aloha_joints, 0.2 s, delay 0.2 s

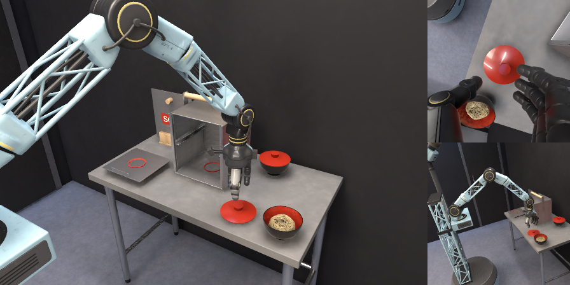R joints 20 51 1 88 0 42 -41, 769 -252 872, 0 1 -100, 93 36 0, 63, tips 0 -44 176, 30 42 178, 0 42 178, -30 42 178. Torso joints 542. Base. Camera -97 -707 1561, 75 47 -46, 52 -85 -2
[0.349, 0.886, 0.009, 1.528, -0.002, 0.731, -0.712, 0.41, 0.000, -0.044, 0.176, 0.030, 0.042, 0.178, 0.000, 0.042, 0.178, -0.030, 0.042, 0.178, 0.542, 0.000, 0.000, 0.000]

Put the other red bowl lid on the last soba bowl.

[0.305, 0.961, -0.037, 1.468, 0.043, 0.720, -0.555, 0.42, 0.000, -0.045, 0.176, 0.030, 0.043, 0.178, 0.000, 0.042, 0.178, -0.030, 0.043, 0.178, 0.542, 0.000, 0.000, 0.000]
